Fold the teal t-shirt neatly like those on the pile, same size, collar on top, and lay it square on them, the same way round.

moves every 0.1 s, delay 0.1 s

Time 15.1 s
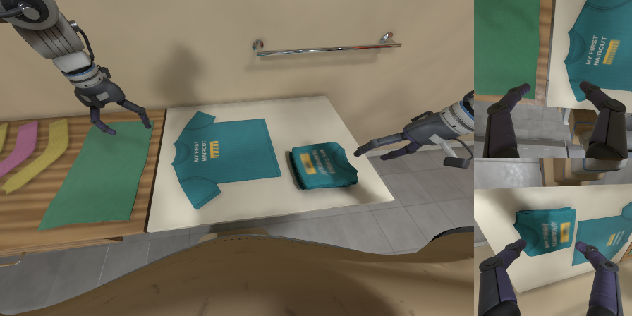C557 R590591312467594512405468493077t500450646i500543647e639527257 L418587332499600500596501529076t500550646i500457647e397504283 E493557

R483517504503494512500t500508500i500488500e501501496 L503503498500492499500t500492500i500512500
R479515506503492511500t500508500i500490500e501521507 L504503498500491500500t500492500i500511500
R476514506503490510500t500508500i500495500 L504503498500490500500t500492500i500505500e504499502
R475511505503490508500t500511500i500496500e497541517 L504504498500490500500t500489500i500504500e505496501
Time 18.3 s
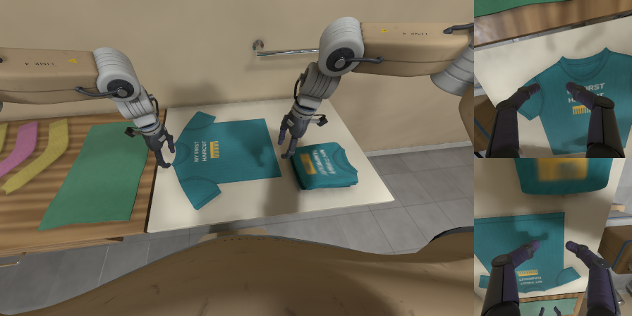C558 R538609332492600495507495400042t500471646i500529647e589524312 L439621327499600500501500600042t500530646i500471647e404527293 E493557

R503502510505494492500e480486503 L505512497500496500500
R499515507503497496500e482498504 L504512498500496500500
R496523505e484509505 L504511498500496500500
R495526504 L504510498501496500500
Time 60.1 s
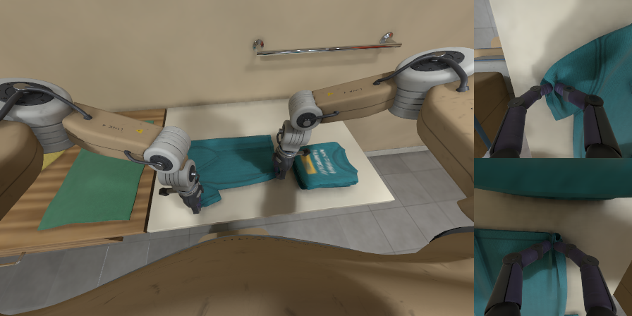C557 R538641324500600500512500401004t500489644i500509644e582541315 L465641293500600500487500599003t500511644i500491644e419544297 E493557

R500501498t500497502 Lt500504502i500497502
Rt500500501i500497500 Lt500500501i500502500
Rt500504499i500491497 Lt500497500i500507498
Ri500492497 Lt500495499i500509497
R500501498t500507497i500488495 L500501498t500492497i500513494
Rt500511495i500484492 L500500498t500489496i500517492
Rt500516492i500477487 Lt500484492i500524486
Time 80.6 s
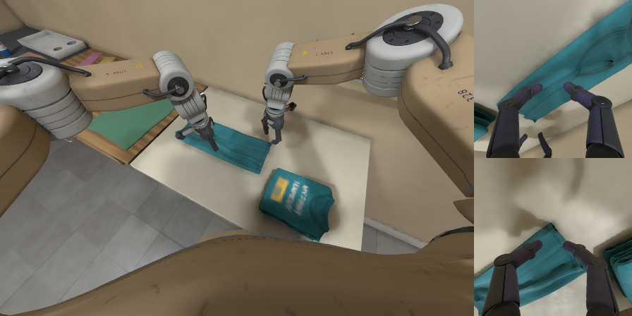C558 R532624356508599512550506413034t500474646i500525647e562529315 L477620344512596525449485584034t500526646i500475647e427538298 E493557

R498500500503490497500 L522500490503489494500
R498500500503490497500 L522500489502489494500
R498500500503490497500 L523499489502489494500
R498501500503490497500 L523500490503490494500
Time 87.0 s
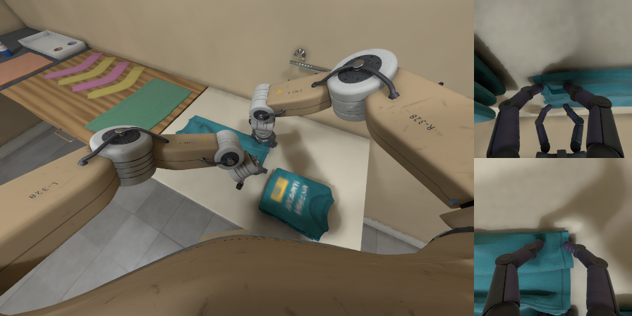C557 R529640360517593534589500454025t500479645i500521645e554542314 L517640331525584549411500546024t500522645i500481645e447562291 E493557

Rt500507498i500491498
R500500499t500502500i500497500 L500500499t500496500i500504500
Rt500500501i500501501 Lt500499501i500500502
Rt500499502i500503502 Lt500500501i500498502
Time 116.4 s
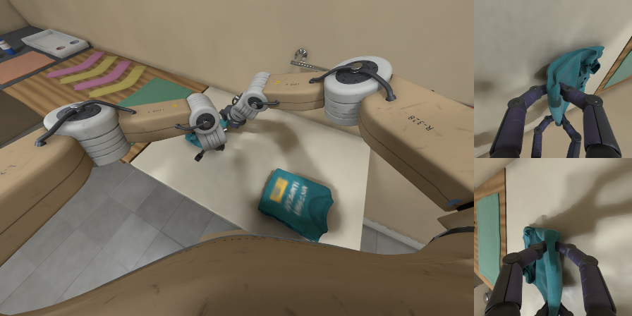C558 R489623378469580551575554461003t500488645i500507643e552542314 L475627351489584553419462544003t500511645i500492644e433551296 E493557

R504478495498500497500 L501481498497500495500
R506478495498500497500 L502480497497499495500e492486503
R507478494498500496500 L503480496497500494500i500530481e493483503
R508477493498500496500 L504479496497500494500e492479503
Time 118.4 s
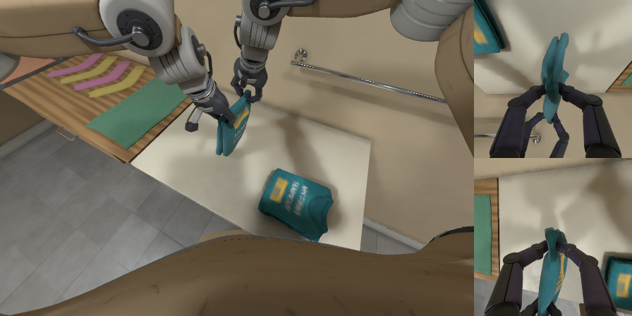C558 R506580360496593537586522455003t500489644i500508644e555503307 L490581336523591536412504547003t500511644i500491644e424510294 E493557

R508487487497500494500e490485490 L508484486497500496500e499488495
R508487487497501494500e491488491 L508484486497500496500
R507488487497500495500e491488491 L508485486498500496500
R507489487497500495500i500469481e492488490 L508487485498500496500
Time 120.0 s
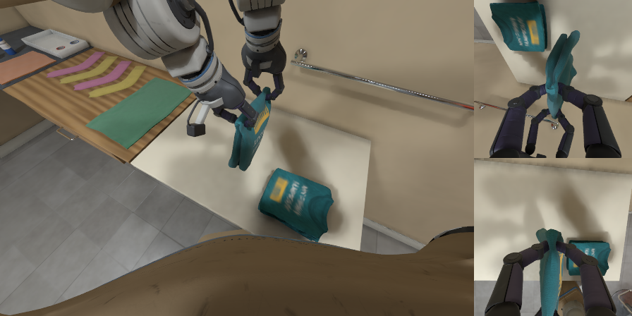C557 R517567343518595525588495454003t500489644i500508644e548487294 L502565316540588526415526545003t500511644i500491644e422503291 E493557

L501499499
hold
R500498498
hold
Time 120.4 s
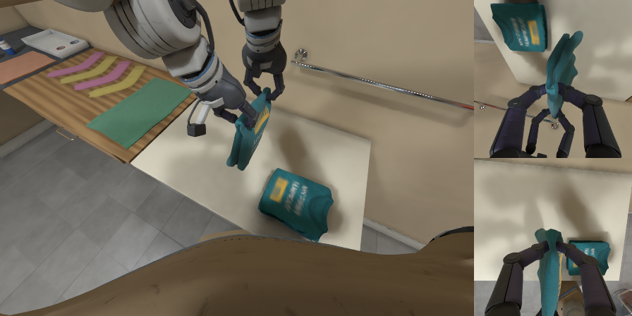C558 R517567343518595525588495454003t500489644i500508644e548487294 L502565316540588526415526545003t500511644i500491644e422503291 E493557

hold
hold
hold
hold
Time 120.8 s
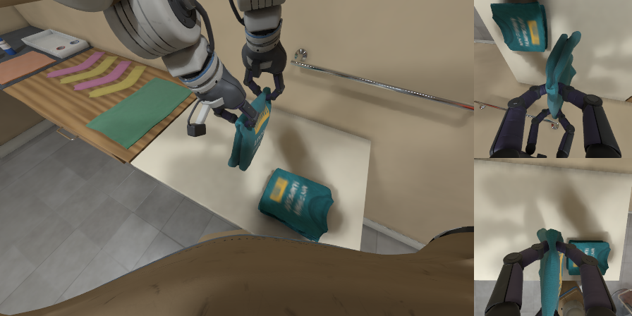C557 R517567343518595525588495454003t500489644i500508644e548487294 L502565316540588526415526545003t500511644i500491644e422503291 E493557

hold
hold
hold
hold
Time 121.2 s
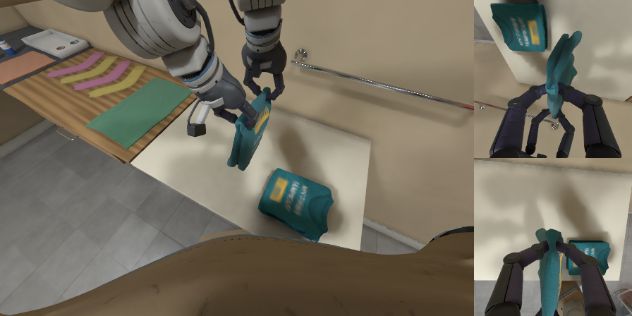C557 R517567343518595525588495454003t500489644i500508644e548487294 L502565316540588526415526545003t500511644i500491644e422503291 E493557

hold
hold
hold
hold
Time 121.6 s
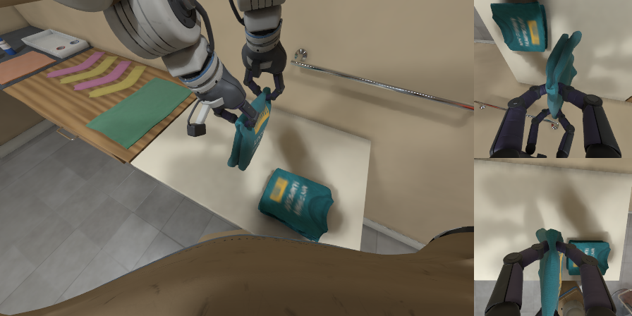C557 R517567343518595525588495454003t500489644i500508644e548487294 L502565316540588526415526545003t500511644i500491644e422503291 E493557

hold
hold
hold
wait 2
B496497505
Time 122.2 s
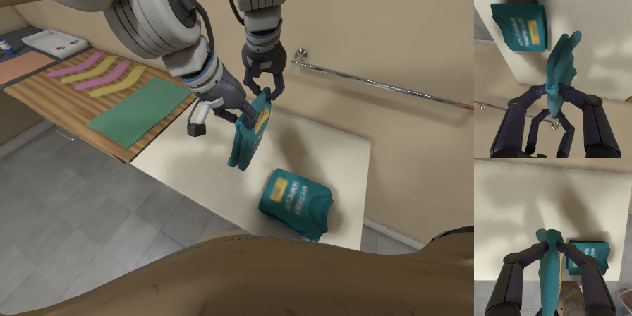C557 R517567343518595525588495454003t500489644i500508644e548487294 L502565316540588526415526545003t500511644i500491644e422503291 E493557

B487490517
L501498497501500500500 B475482532
L503498495 B466474545
B460469553
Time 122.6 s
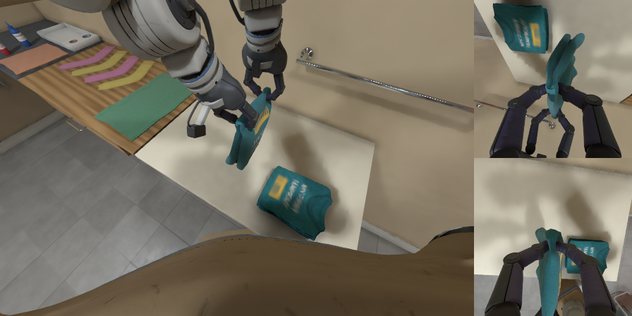C558 R517566342518595525588495454003t500489644i500508644e550486293 L503565315540588526415526545003t500511644i500491644e423503290 E493557

B458468555
B461470550
B469476540
B479485526
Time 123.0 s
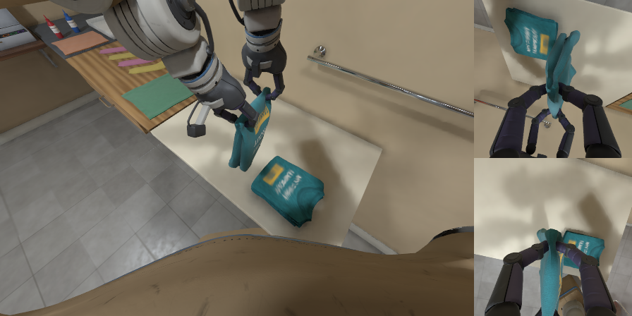C557 R517566344518595525588496454003t500489644i500508644e547487296 L502565317540588526415525546003t500511644i500491644e421504292 E493557

B491494511
R498499500500500499500
hold
R500498497
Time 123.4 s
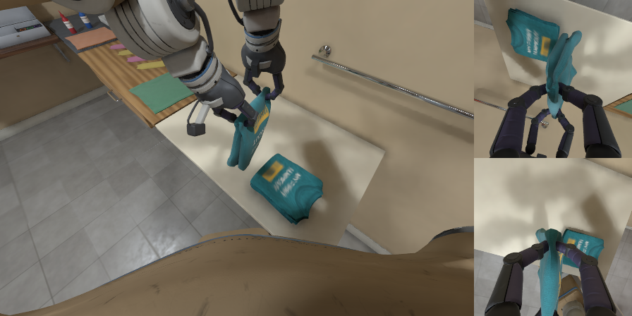C558 R517567344519595525588495453003t500489644i500508644e548487294 L502566317540588526415526545003t500511644i500491644e422504291 E493557

hold
hold
hold
hold
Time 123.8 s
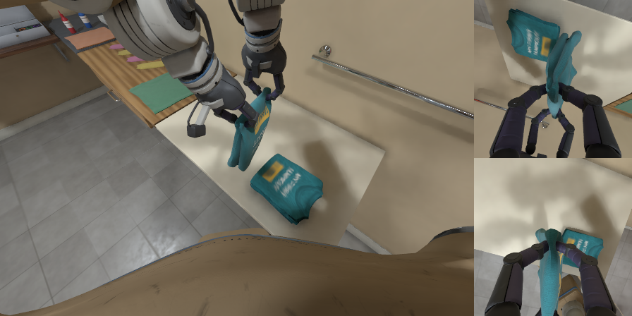C557 R517567343519595525588495453003t500489644i500508644e548487294 L502565316540588526415525546003t500511644i500491644e422504291 E493557

hold
hold
hold
hold
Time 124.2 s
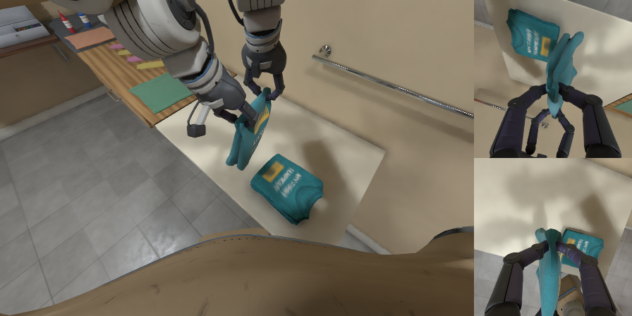C557 R517567343519595525588495453003t500489644i500508644e548487294 L502565316540588526415525546003t500511644i500491644e422504291 E493557

hold
hold
hold
hold
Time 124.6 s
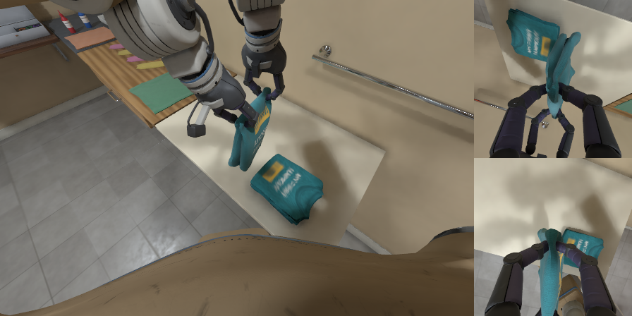C557 R517567343519595525588495453003t500489644i500508644e548487294 L502565316540588526415525546003t500511644i500491644e422504291 E493557

hold
hold
hold
hold
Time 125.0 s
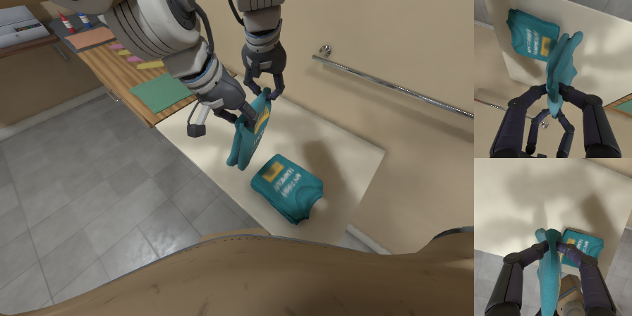C557 R517567343519595525588495453003t500489644i500508644e548487294 L502565316540588526415525546003t500511644i500491644e422504291 E493557

hold
hold
hold
hold
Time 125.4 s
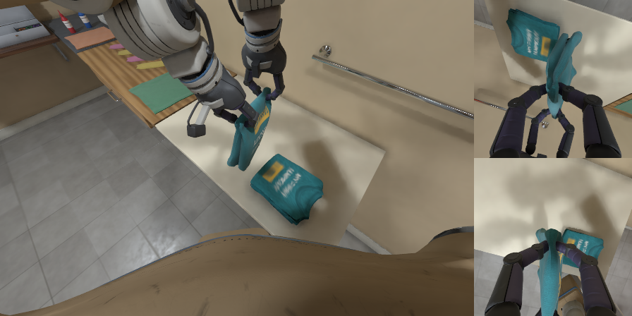C557 R517567343519595525588495453003t500489644i500508644e548487294 L502565316540588526415525546003t500511644i500491644e422504291 E493557

hold
hold
hold
hold
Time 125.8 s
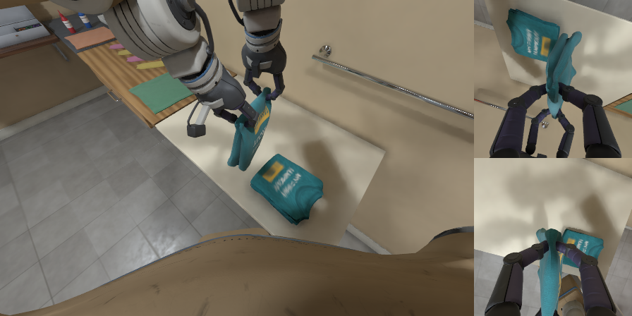C557 R517567343519595525588495453003t500489644i500508644e548487294 L502565316540588526415525546003t500511644i500491644e422504291 E493557

R504499496499501499500 L503499497500501499500
R507498494499501498500 L506498495499502499500
R508498493499502498500 L507498494499502498500
R509498493498502497500e497498497 L508498494499502498500
R510499492497502497500e495497495 L508498494498502498500
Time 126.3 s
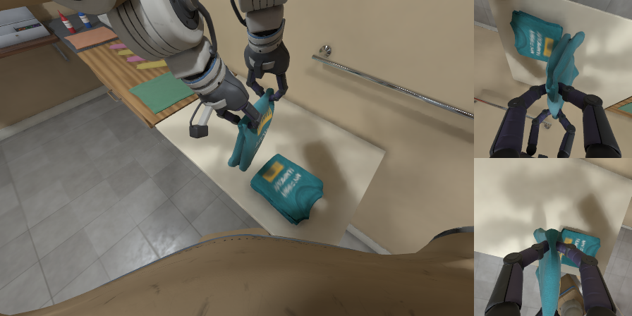C557 R520566341522595523587492451003t500489644i500508644e548486293 L505565315543587524416528547003t500511644i500491644e423504291 E493557

R510499492498503497500e496498496 L509498493498502498500
R511498491498503496500 L510498492499503497500
R512498490497503496500 L511498492499503497500
R512499490497503496500 L511499492498503497500
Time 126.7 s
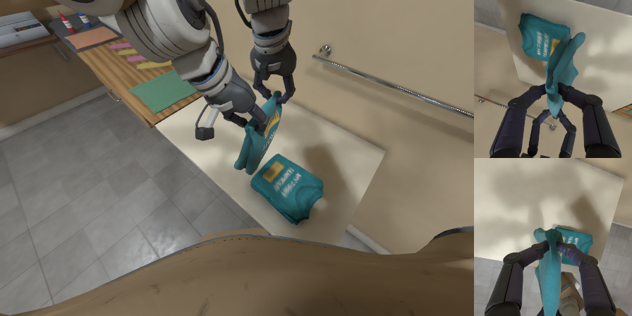C557 R525566338527594518584485448003t500489644i500508644e547484292 L509565312546586520419532550003t500511644i500491644e424506292 E493557

R513499490497503496500 L511499492498503497500
R514499489497503496500t500523488i500468480e498498497 L512498491498504497500
R515498489497504495500e496496494 L512498490498504497500
R515498488497504495500e496497496 L512499489497504496500
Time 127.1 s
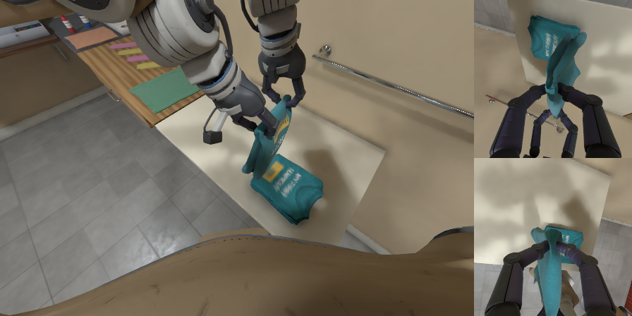C558 R531566334534593513581478445003t500489644i500508645e547483290 L514565309551585515424537553003t500511644i500491644e426507293 E493557

R514499488497504495500e498500499 L513499489497504496500
R515499488496504495500t500523487e498501500 L514499490498504496500
R516499488496504495500i500467479e498501499 L514499490498504496500
R516499488496504495500e497499497 L514499489497504496500
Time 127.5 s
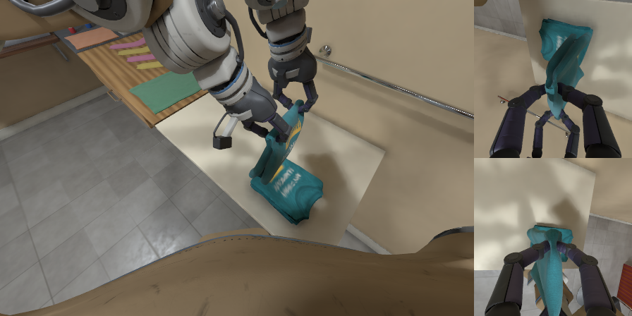C557 R537566329541591506576470442002t500490644i500509645e548482289 L520565305556582508429543556003t500511644i500491645e428510294 E493557

R516499487496504495500e496498495 L514499489497504496500
R516499487497504495500 L514498489498504496500
R516499487497504494500 L514499488498504496500
R517499487496503494500 L515499488497502496500
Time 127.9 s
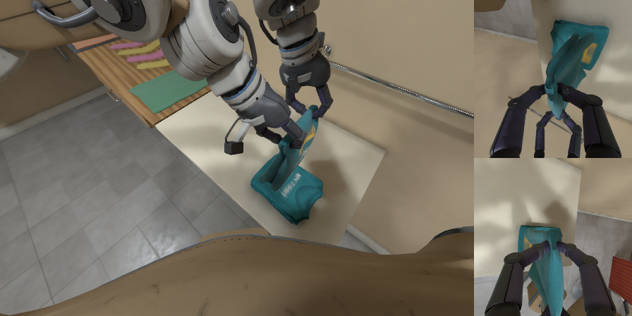C557 R545566324548588499569461439002t500490644i500509645e547481288 L527565300561579502435549559003t500510644i500491645e431513295 E493557

R516499487495502495500 L514499489497500496500
R516500487495501495500 L514500488497500496500
R516500486495500495500 L514500487496500496500
R516501486495500495500 L514500487496500496500
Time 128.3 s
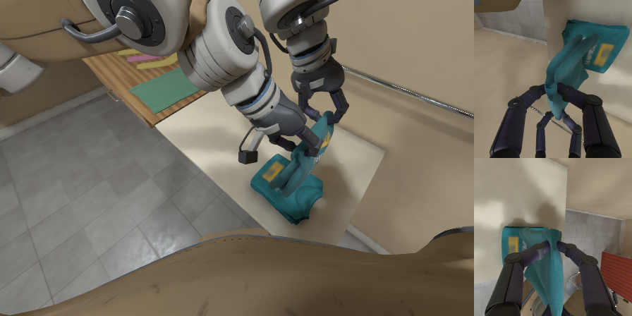C557 R552566319554583492565452441002t500490644i500509645e548481288 L533565295565576497439555557003t500510644i500491645e434517296 E493557

R515501486495500495500 L513501488497500496500
R514501487495500494500 L513501488497500496500
R514501487496500495500 L512501488497500496500
R514502487496500495500 L512502488497500496500
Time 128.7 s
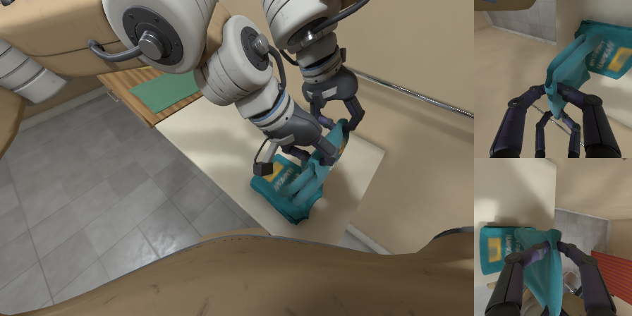C557 R559567313561578486560443444002t500490644i500509645e549481289 L540566290570571493442561554003t500510644i500491645e437521297 E493557

R513502487496500495500 L512502488497500496500
R512502488496500495500 L511502488497500497500
R511502488496500496500e495501499 L510501488497500497500
R511502488496500496500e493499496 L510501489497500497500
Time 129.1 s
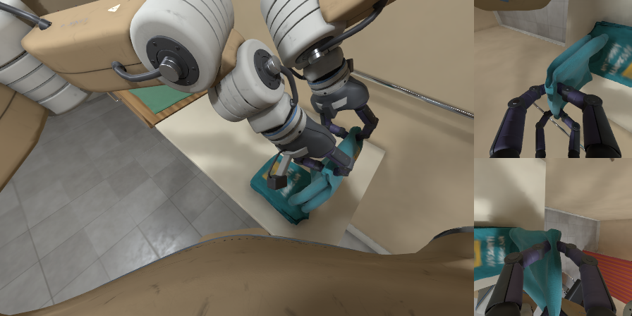C557 R565569308566573482556436448002t500490644i500509645e549482289 L545567285573568490445566551003t500510644i500491645e440525297 E493557

R511501489497500496500e495501499 L509501489497500497500
R510501489497500497500e498503502 L508502490497500497500
R509502490497501497500 L508501491498500497500
R508502491497501497500 L508501491498500497500
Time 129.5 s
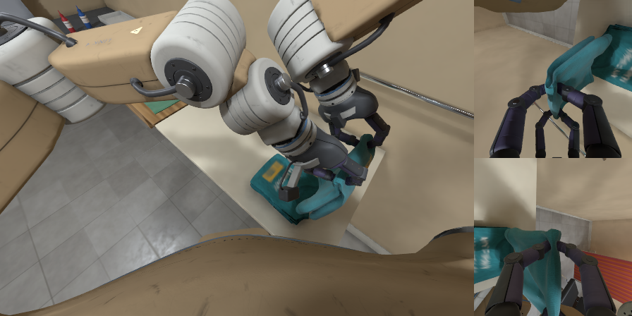C557 R570570304570568478553430451002t500491644i500509645e548482289 L549568282576564487448571548003t500510644i500491645e443528297 E493557

R508501491497500497500 L507501491498500498500
R507501492497500497500 L506501493499500498500
R505501493498500498500 L505501494499500498500
R503500495 L502500495
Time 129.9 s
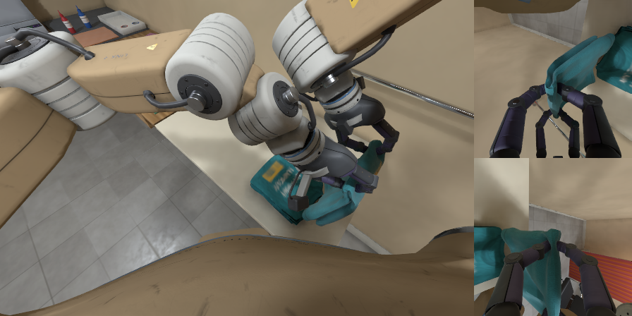C557 R574571301572564475549426454002t500491644i500509645e549483291 L553569279578561486450574546003t500510644i500491645e445531297 E493557

hold
hold
hold
hold
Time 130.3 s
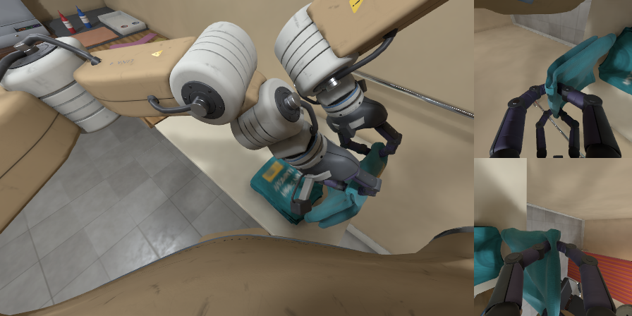C557 R574571300573564475549426454002t500491644i500509645e549483291 L553569278578561485451574546003t500510644i500491645e445531297 E493557

hold
R498499499
hold
hold
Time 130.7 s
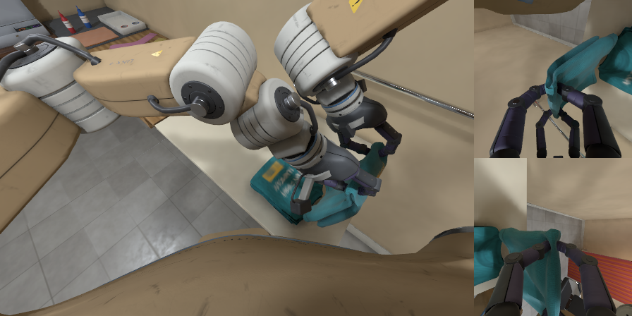C557 R574571300573564475549426454002t500491644i500509645e549483291 L553569278578561485451574546003t500510644i500491645e445531297 E493557

hold
hold
hold
hold
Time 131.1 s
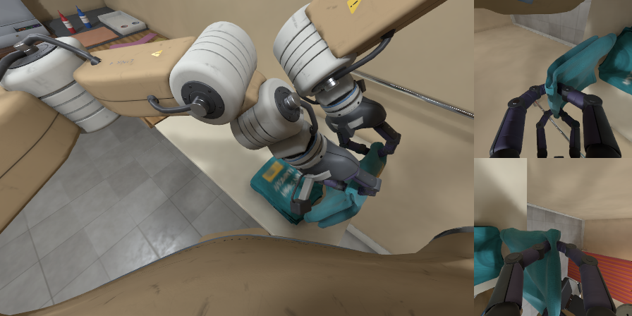C557 R574571300573564475549426454002t500491644i500509645e549483291 L553569278578561485451574546003t500510644i500491645e445531297 E493557

hold
hold
hold
hold
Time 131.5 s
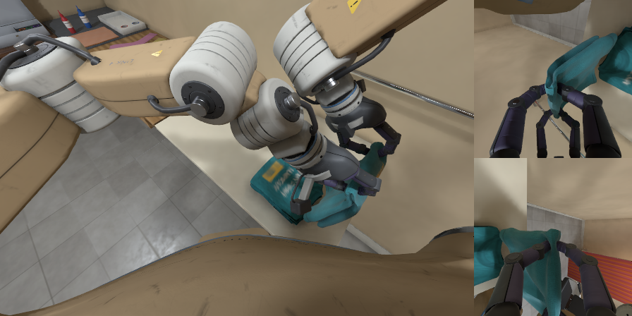C557 R574571300573564475549426454002t500491644i500509645e549483291 L553569278578561485451574546003t500510644i500491645e445531297 E493557

hold
hold
hold
hold
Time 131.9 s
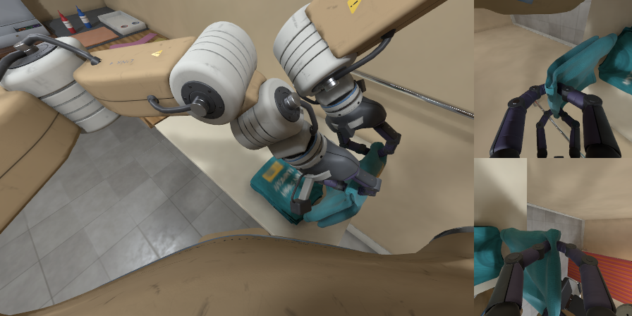C557 R574571300573564475549426454002t500491644i500509645e549483291 L553569278578561485451574546003t500510644i500491645e445531297 E493557

hold
hold
hold
hold
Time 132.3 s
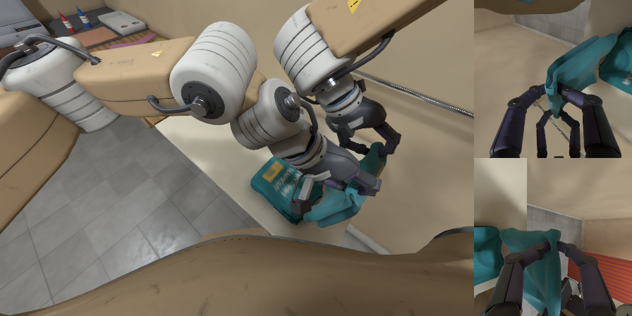C557 R574571300573564475549426454002t500491644i500509645e549483291 L553569278578561485451574546003t500510644i500491645e445531297 E493557

hold
hold
hold
hold
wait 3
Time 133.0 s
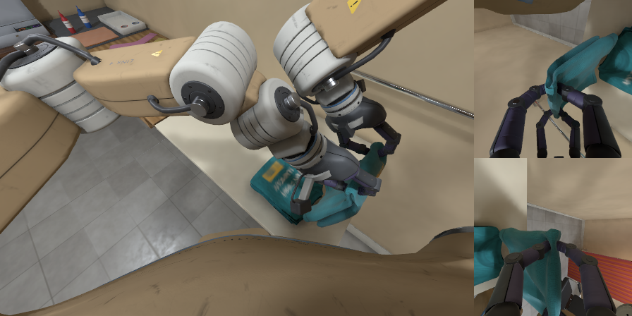C557 R574571300573564475549426454002t500491644i500509645e549483291 L553569278578561485451574546003t500510644i500491645e445531297 E493557

hold
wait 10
R500500497499500499500 L500500498499500499500
R501502496499500498500 L501502497
R502504496499500498500 L502504497498500498500
